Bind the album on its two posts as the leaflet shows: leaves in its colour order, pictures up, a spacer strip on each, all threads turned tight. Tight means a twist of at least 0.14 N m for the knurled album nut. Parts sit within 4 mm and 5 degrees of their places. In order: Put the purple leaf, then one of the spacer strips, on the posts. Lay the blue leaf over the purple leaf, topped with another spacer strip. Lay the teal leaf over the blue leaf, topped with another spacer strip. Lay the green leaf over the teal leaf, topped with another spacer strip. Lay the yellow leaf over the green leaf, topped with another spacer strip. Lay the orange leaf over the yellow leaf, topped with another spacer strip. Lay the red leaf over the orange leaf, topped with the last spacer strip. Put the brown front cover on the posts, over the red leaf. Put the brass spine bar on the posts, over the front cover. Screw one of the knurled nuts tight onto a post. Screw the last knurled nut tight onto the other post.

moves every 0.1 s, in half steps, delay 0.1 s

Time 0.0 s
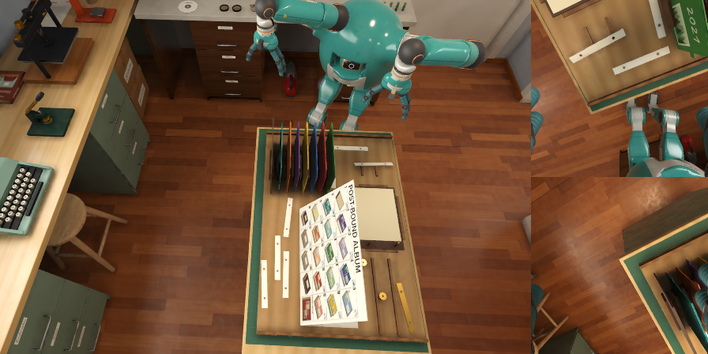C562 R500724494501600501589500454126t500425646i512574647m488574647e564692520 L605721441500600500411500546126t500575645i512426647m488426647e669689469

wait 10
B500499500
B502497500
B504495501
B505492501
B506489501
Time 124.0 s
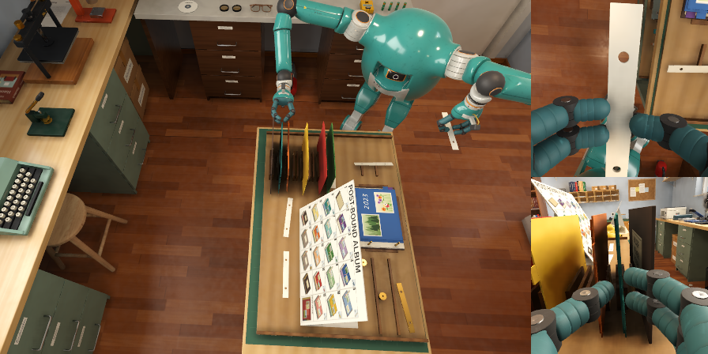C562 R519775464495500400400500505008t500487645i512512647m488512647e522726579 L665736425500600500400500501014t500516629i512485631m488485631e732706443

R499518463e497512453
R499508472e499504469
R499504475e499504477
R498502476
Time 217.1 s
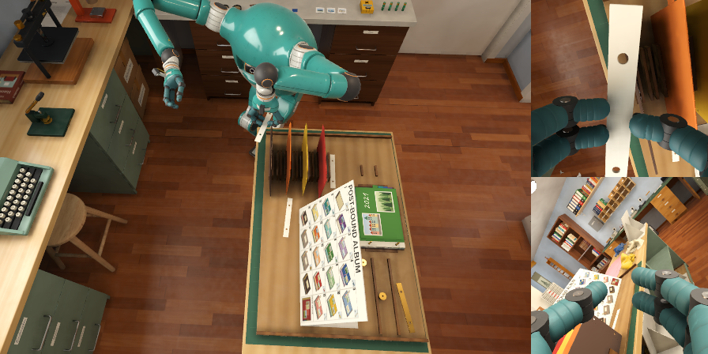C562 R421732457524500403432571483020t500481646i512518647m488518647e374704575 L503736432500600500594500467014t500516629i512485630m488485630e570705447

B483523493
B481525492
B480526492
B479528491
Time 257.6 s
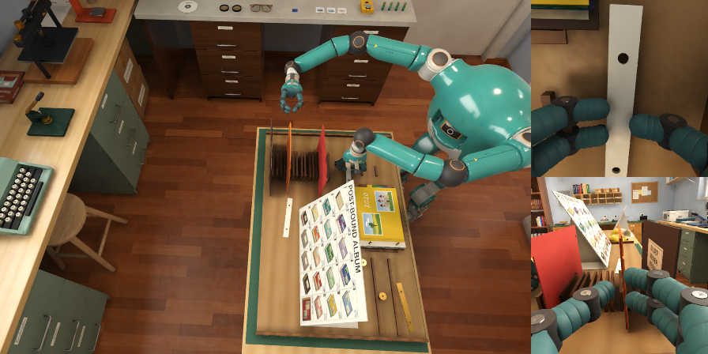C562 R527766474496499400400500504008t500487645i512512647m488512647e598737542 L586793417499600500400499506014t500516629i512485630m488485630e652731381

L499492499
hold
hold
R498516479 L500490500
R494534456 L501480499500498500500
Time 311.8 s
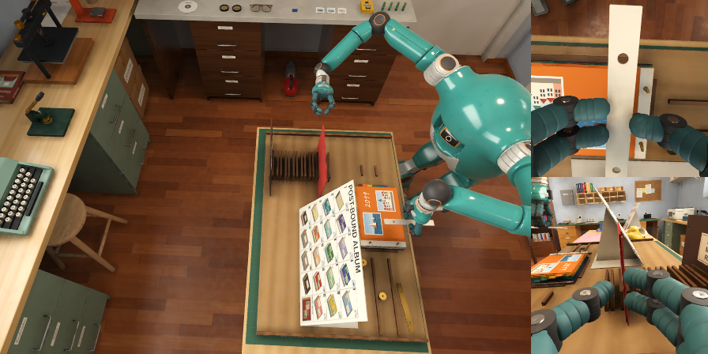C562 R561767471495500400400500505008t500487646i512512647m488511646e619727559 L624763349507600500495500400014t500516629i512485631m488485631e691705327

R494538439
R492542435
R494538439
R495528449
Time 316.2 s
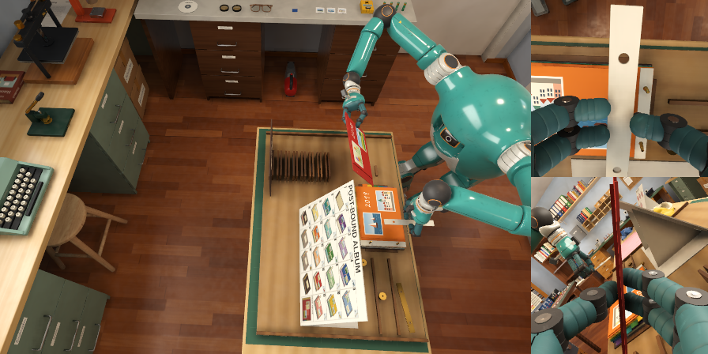C562 R591754444496500400431572503000t500493645i512508647m488508646e624720562 L624763349507600500495500400014t500516630i512485631m488485631e691706327

R548520484497500448500
R551526474498500446500
R557532465497500448500
R561540455497500448500
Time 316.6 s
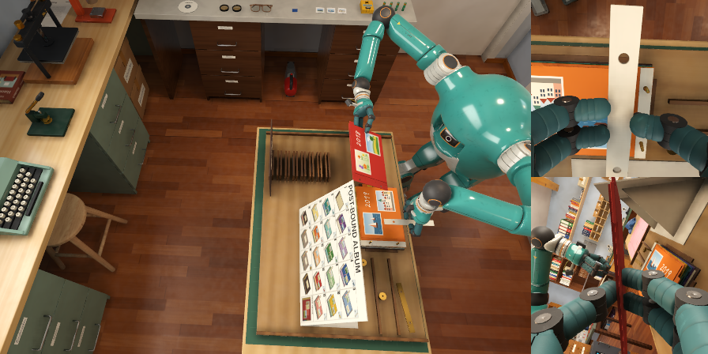C562 R602759439496500400464593501000t500493645i512508646m488508646e622722560 L624763349507600500495500400014t500516630i512485631m488485631e691706327

R560544444497500451500e450516451
R551540430498500458500
R539532416499500466500
R523522404499500480500e440524397
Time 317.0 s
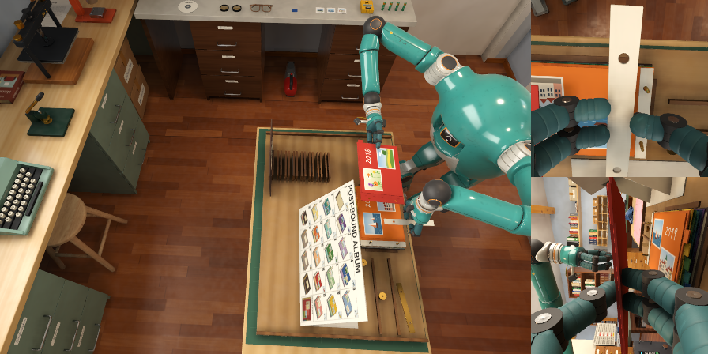C562 R613767424496500400496600500000t500492645i512508646m488508646e610727546 L624763349507600500495500400014t500516630i512485631m488485631e691706327

R506512396500500492500e446514387 Le500494503
R498508394e458508387
R495504400
R494504421
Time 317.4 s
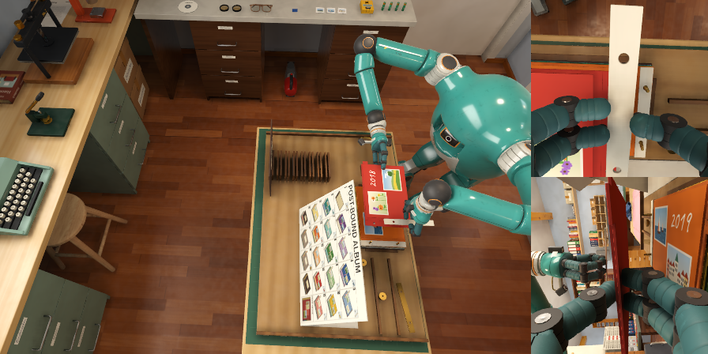C562 R614770402497500400500600500000t500492645i512508646m488508646e600730522 L624763349507600500495500400014t500516630i512485631m488485631e691705327

R495502446
R499500475
hold
hold
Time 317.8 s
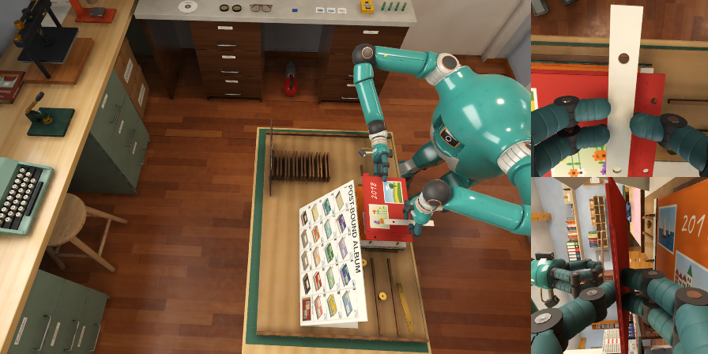C562 R614770395496500400500600500000t500492645i512508646m488508646e599731515 L624763349507600500495500400014t500516630i512485631m488485631e691705327

hold
R494514500499498499500
R489530500
R492536500500498497500e497524497
R497528500e498516493
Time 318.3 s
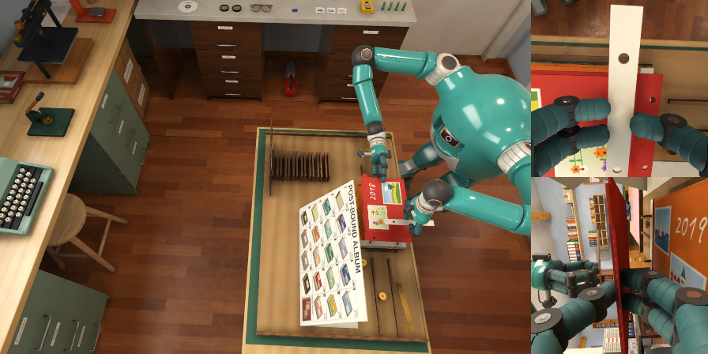C562 R612774395497500400501600500000t500492645i512507646m488508646e599735515 L624763349507600500495500400014t500516630i512485631m488485631e691705327

R500516500 Lt500496498i500502499m500502499
hold
hold
hold
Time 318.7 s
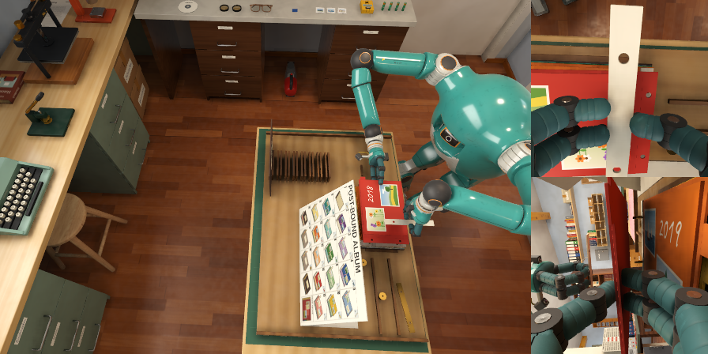C562 R612777395498500400502600500000t500492645i512507646m488508646e599736515 L624763349507600500495500400014t500516630i512485631m488485631e691705327

R500508500
R501514499
R501516499
R500514500
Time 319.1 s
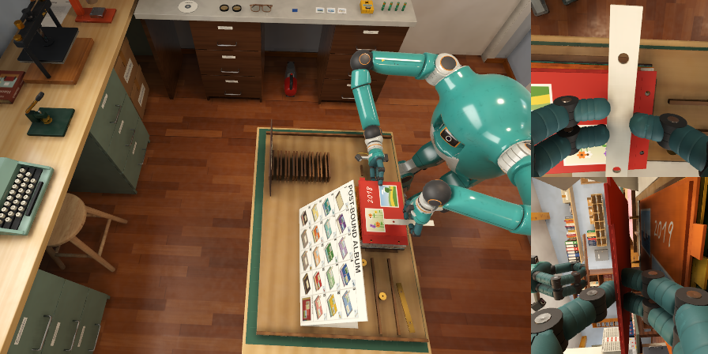C562 R612779395498500400502600500000t500492645i512507646m488508646e598738514 L624763349507600500495500400014t500516630i512485631m488485631e691705327

R499510499503500500500
R500504497507500498500
R501500499506500500500
hold
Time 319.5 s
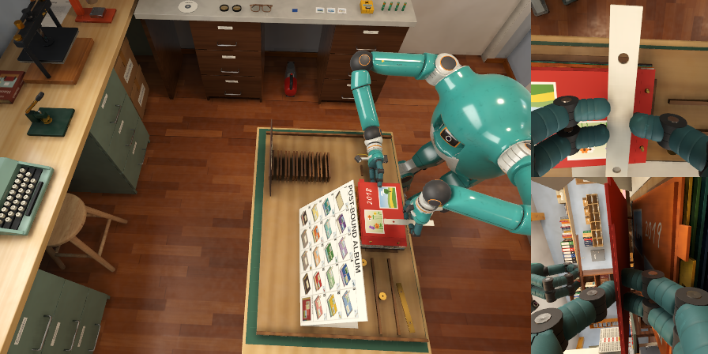C562 R612781394498504400502600504000t500492645i512507646m488508646e598737513 L624763349507600500495500400014t500516630i512485631m488485631e691705327

R499500501
hold
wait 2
R500500500511500500500t500512494i500489495m500490496
R500500500523500499500t500501500i500499500m500499500
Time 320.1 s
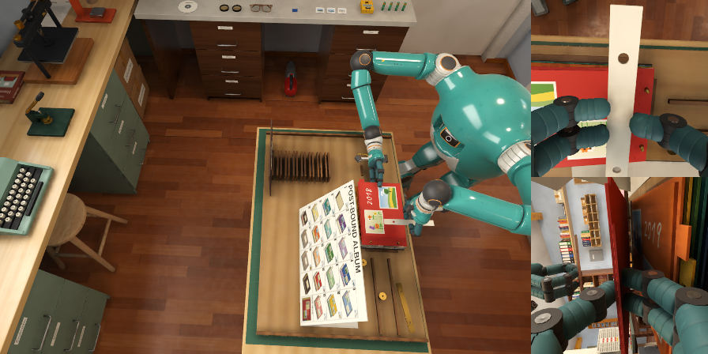C562 R612781394498505400502600505000t500492645i512507646m488508646e598735513 L624763349507600500495500400014t500516630i512485631m488485631e691705327

R500498500528500499500t500499500i500501500m500501500
R500500503530500498500t500498500i500503500m500503500
R499500501532500497500t500497499i500504499m500504499e515418473
R501502501537500499500t500492500i500508500m500508500
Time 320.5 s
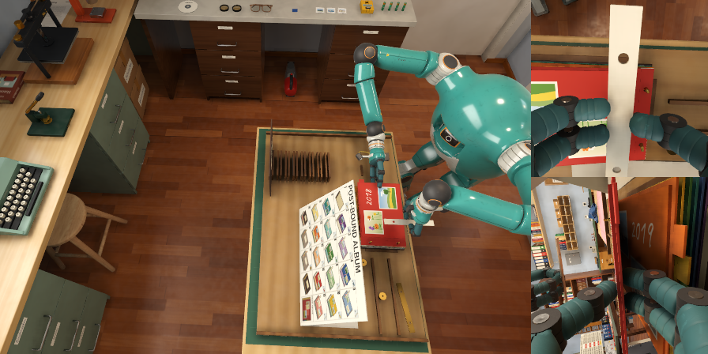C562 R612782395498526403503597525004t500490645i512510647m488511646e600721510 L624763349507600500495500400014t500516630i512485631m488485631e691705327

R501502501540500499500t500492500i500508500m500509500
R500500503538500497500i500505500m500509500
R499500507537500499500i500502500m500504500
R499498513534500499500m500500501
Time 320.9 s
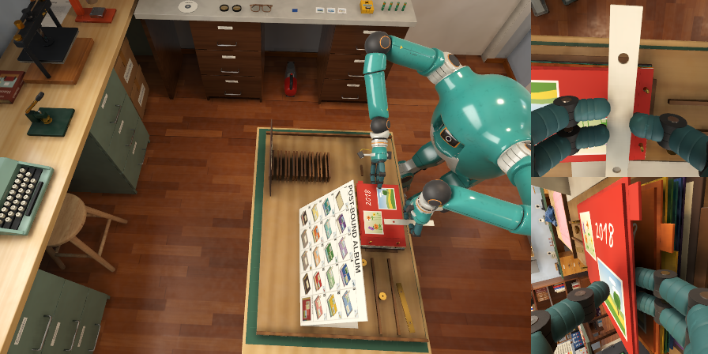C562 R613783396499551414504586551020t500482645i512518647m488520646e607701501 L624763349507600500495500400014t500516630i512485631m488485631e691705327

R501496520527502498500t500499500m500497500
R502494524520502499500
R501490528511500500500m500498500
R501484531
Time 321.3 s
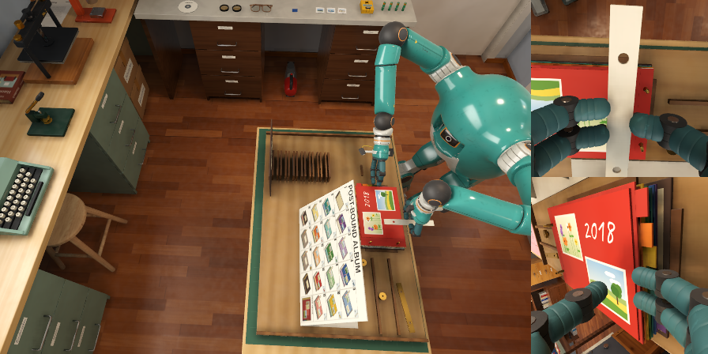C562 R613783400499566425505575566020t500481645i512518647m488518646e614691499 L624763349507600500495500400014t500516630i512485631m488485631e691705327

R501476540492500500500
R504472545482500502500
R502470548473500502500
R502470545472500501500
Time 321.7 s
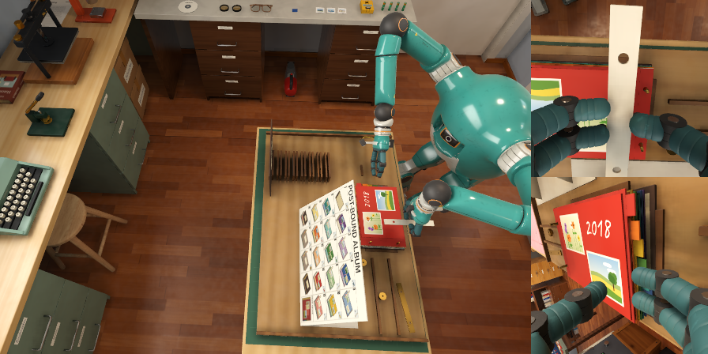C562 R613777409498559420504580559020t500481645i512518647m488518647e612694515 L624763349507600500495500400014t500516630i512485631m488485631e691705327

R500482530482500499500
hold
hold
R500500497
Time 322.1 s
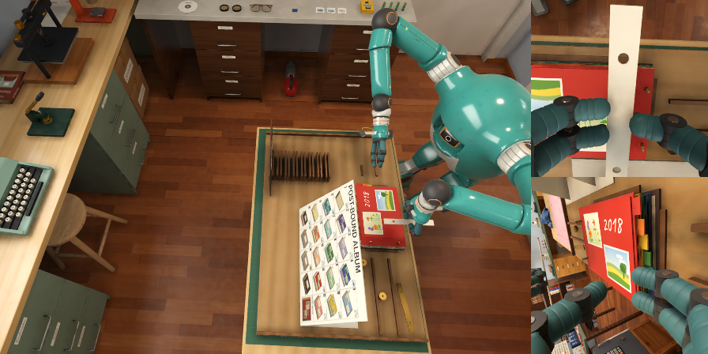C562 R613774414498550413504587550020t500481645i512518647m488518647e611699524 L624763349507600500495500400014t500516630i512485631m488485631e691705327

hold
hold
L496506499
L490516496
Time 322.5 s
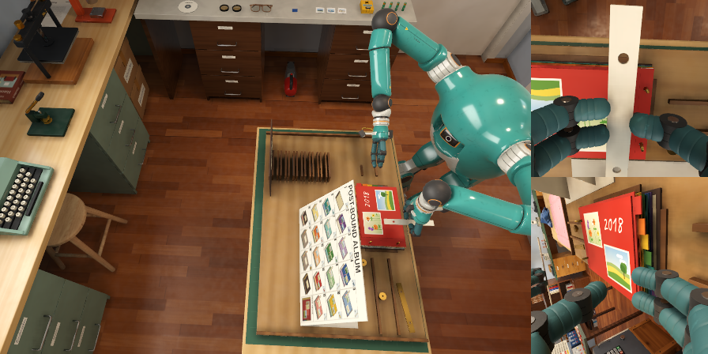C562 R613774414498550413504586550020t500481645i512518647m488518647e611699524 L624763349507600500495500400014t500516630i512485631m488485631e690705327

L484526493500498503500
L480532492
L474542490500498506500
L470550488
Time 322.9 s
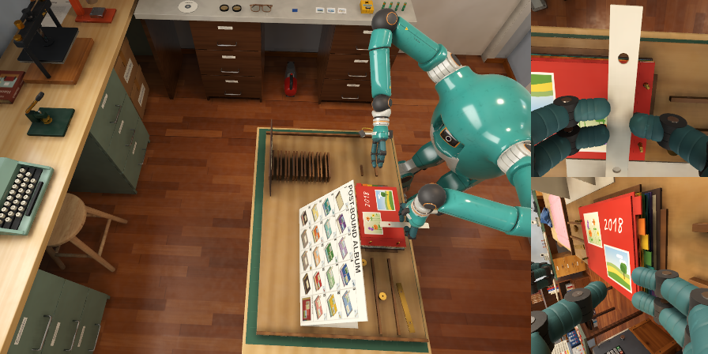C562 R613774414498550414504586550020t500481645i512518647m488518647e611699524 L620768347506600500496500400014t500516630i512485631m488485631e688708327

L468552487500500506500
L470550488500500506500
L474542490500498506500
L478534491
